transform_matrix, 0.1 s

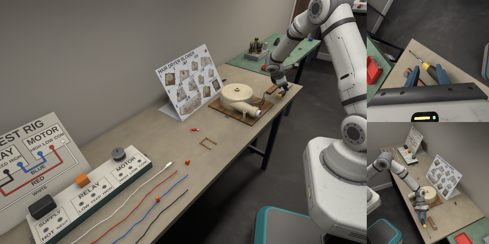R 235 -562 69, -44 -46 -77, -29 89 -37, 42. Base. Camera 395 580 701, 31 -70 -64, -94 -33 -8
matrix: -0.851 -0.285 -0.441 0.235 -0.058 0.886 -0.461 -0.562 0.522 -0.367 -0.770 0.069; gripper: 0.042
base: 0.000 0.000 0.000

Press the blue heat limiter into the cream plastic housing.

matrix: -0.895 -0.015 -0.447 0.232 0.175 0.908 -0.380 -0.567 0.411 -0.418 -0.810 0.069; gripper: 0.040
